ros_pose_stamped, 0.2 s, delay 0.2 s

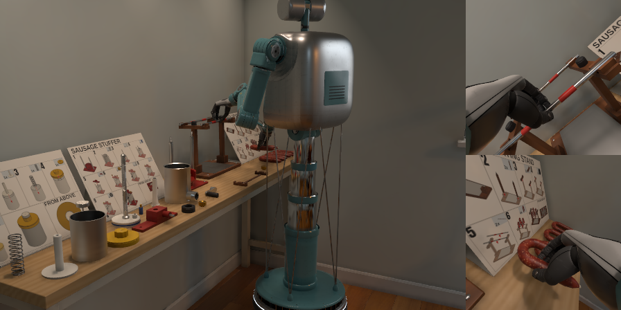R 407 -119 903, 33 19 -93, 41 -91 -4, 19, tips 15 30 124, 21 64 125, 4 64 125. L 438 159 1075, 31 9 -95, -90 -29 -33, 7, tips 15 -35 124, 21 -56 126, 4 -56 125. Base. Camera -1378 1735 1376, 72 -67 -20, -68 -73 0
right_pose: {position: {x: 0.4070, y: -0.1187, z: 0.9029}, orientation: {x: -0.961, y: -0.200, z: -0.184, w: 0.061}}
right_gripper: {position: 0.0192}
right_thumb: {thumb_x: 0.0148, thumb_y: 0.0299, thumb_z: 0.1242}
right_index: {index_x: 0.0205, index_y: 0.0643, index_z: 0.1250}
right_middle: {middle_x: 0.0037, middle_y: 0.0640, middle_z: 0.1253}
left_pose: {position: {x: 0.4379, y: 0.1588, z: 1.0754}, orientation: {x: -0.798, y: 0.580, z: -0.101, w: 0.131}}
left_gripper: {position: 0.0066}
left_thumb: {thumb_x: 0.0154, thumb_y: -0.0346, thumb_z: 0.1237}
left_index: {index_x: 0.0208, index_y: -0.0560, index_z: 0.1257}
left_middle: {middle_x: 0.0045, middle_y: -0.0564, middle_z: 0.1252}
base: {forward: 0.0000, left: 0.0000, turn_left: 0.000}

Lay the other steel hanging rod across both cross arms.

right_pose: {position: {x: 0.4070, y: -0.1183, z: 0.9033}, orientation: {x: -0.960, y: -0.200, z: -0.184, w: 0.060}}
right_gripper: {position: 0.0043}
right_thumb: {thumb_x: 0.0138, thumb_y: 0.0469, thumb_z: 0.1191}
right_index: {index_x: 0.0202, index_y: 0.0528, index_z: 0.1214}
right_middle: {middle_x: 0.0041, middle_y: 0.0568, middle_z: 0.1226}
left_pose: {position: {x: 0.4378, y: 0.1591, z: 1.0741}, orientation: {x: -0.798, y: 0.580, z: -0.101, w: 0.131}}
left_gripper: {position: 0.0000}
left_thumb: {thumb_x: 0.0172, thumb_y: -0.0511, thumb_z: 0.1174}
left_index: {index_x: 0.0201, index_y: -0.0438, index_z: 0.1212}
left_middle: {middle_x: 0.0046, middle_y: -0.0510, middle_z: 0.1229}
